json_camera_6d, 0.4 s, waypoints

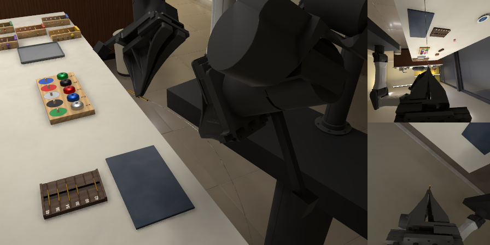R -73 -53 557, 13 91 -38, 68 20 71, 2. L 29 14 455, -57 9 82, -74 38 -56, 0. Camera 545, 0 -84 -55
{"right": {"position": [-0.073, -0.053, 0.557], "rotation": [-0.723, 0.350, 0.596, 0.680, 0.202, 0.705], "gripper": 0.002}, "left": {"position": [0.029, 0.014, 0.455], "rotation": [0.362, 0.921, 0.146, -0.738, 0.378, -0.559], "gripper": 0.000}}

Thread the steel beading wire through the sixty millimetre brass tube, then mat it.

{"right": {"position": [-0.068, -0.052, 0.556], "rotation": [-0.723, 0.350, 0.596, 0.680, 0.202, 0.705], "gripper": 0.000}, "left": {"position": [0.029, 0.015, 0.456], "rotation": [0.373, 0.917, 0.140, -0.740, 0.385, -0.551], "gripper": 0.000}}
